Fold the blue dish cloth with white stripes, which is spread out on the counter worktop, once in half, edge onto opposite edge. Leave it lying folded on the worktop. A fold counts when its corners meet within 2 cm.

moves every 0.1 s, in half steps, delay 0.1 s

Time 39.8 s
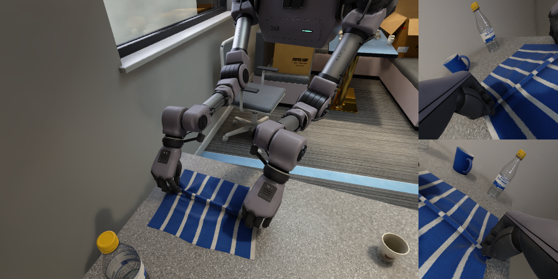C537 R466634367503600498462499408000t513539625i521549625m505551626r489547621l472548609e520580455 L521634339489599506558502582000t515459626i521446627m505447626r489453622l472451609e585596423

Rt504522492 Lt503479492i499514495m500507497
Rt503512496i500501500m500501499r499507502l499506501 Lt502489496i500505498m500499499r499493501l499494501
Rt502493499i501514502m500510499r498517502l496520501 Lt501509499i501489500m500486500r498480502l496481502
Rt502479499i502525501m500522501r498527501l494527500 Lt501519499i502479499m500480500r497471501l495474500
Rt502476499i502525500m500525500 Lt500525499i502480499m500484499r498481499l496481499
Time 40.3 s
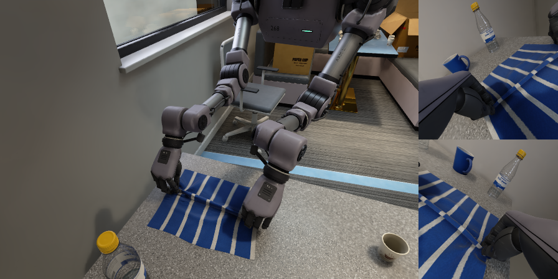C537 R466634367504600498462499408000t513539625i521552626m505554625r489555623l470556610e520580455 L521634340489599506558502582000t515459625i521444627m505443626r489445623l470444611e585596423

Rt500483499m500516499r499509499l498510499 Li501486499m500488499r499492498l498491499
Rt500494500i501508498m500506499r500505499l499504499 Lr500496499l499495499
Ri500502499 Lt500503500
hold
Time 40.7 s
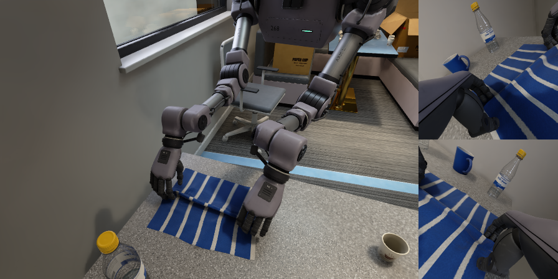C537 R466634367504600498462499408045t515517624i523576626m505577625r487574622l466576610e520580455 L521634340489599506558502582044t515483624i523424625m505424625r487426622l466425610e585596423

hold
L500500502502500498500
R500498500506500500500 L501500508507500493500
R500500498512502503500 L503498512511500487500
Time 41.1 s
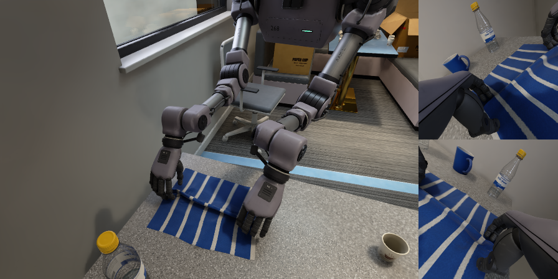C537 R466634367504600498462499408045t515517625i523577625m505577625r487577622l466578609e520580455 L521634340489599506558501582046t515484624i523423625m505423625r487423622l466422609e585596423

R500504496510502503500 L501502508511498489500
R502512498506500500500 L502508502507498493500
L502510502
R500506502502500500500
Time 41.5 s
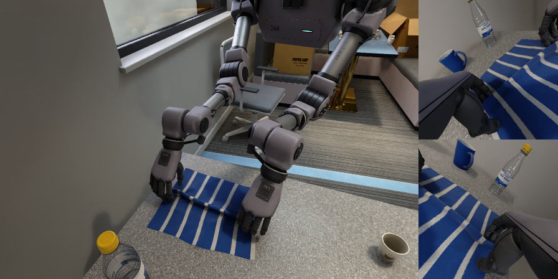C537 R466634367502600504461504408045t515517625i523576625m505576625r487577622l466578609e519577453 L522634341496599512557492582046t515484624i523423625m505423625r487423622l466422609e583594422

hold
Ri500501500 Lm500499501
Rt500499500i500502501m500503501r500501500l500501500 L500506502t500501500i500498500m500497501r500498500l500498500
R500506500t500495500i501506501m500507501r500505500l499504500 L498506498t500505500i500495500m500493501r500495500l499495500
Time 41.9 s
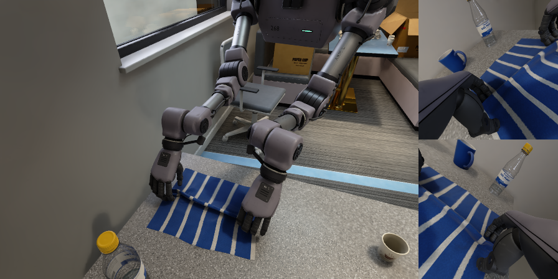C537 R466635366502600504461505408044t515517625i523576625m505576625r487577622l466578609e519576453 L522634341496599512557492582046t515484624i523423625m505424625r487423622l466422609e583594422

R500506498t500492500i501511500m500512500r499508500l498508500 L499504494t500508500i501492500m500487501r499491500l499493500
R498508496t500490500i502516500m500516500r499510500l498510500 L497504490t500510500i501490500m500482501r499487499l498491500
R498508496t500489500i502518499m500518499r499511500l498509499 L497506490t500511500i501489500m500479500r499484499l498491499
R498506496t500489500i502519498m500519499r499511500l498507498 L497506490t500511500i501489500m500477499l498492498
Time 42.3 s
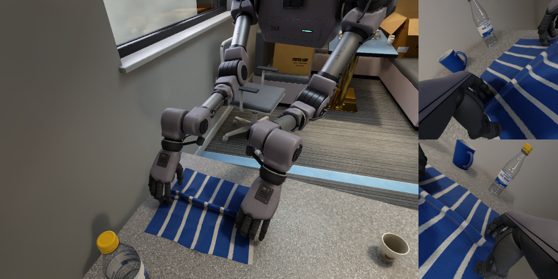C537 R466634365502600504461504408066t515508625i524589626m505588625r486586622l463588609e518575452 L521634339496599512557492582065t515493624i524413626m505414625r486412622l463412609e582593420

R500506496t500489500i502517497m500519498r499511500l498507497 L497506492t500511500i501490500m500477498r499491500l498492497
R500506496t500489499i501508499m500518498r499510500 L497506492t500511500i501491500m500478498r499494500l498492496
R498506496t500491499i500501501m500514498r499508499l499507497 L497506490t500508500i500496501m500483498r499494500l499493497
R498504496i500497501m500508499l499507497 L497504490i500496499m500491499
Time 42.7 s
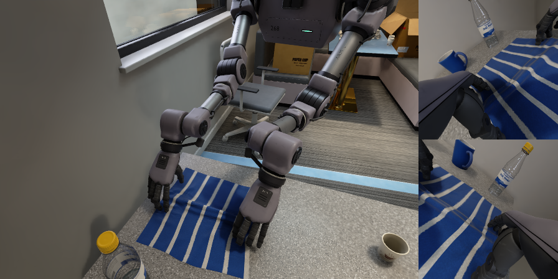C537 R465635364502600504461505408096t515494624i526607623m505612623r484601622l462594607e517573451 L520634337496599512557492582096t515508624i525399626m505387623r484399621l461404606e581592418

R499504494i500496502m500501501r500502500 L497504490m500498501
R498504496m500493502 L497504490m500503502r500499501
R498504496m500489503 L497504490i500495499m500506502
R498504496i500498501m500490502 L497504490m500507502
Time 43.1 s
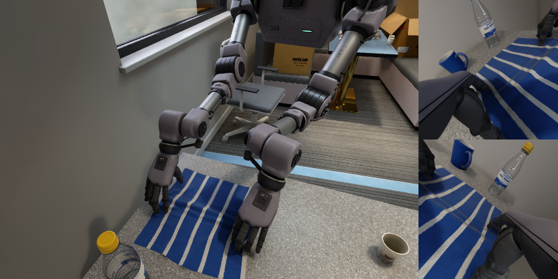C537 R464635362502600504461504408096t515490624i526604625m505612624r484604622l461600604e515571450 L519634335496599512557492582096t515509624i525400626m505384623r484396622l461400605e581591416

R498506496m500491502 L497504490i500497499m500508502
R498506496m500492501 L497504490m500507501
R500506498m500493501 L499506490m500506501
R500506498i500501499 L499506490502500498500m500505501
